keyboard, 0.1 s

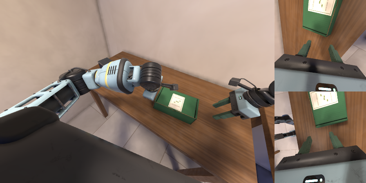R 368 375 217, -31 93 17, 49 0 87, 60. L 92 375 326, 23 88 41, -43 47 -77, 60. Base. Head 20 48. Camera 542, 0 74 67, 100 0 0

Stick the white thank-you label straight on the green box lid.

esc
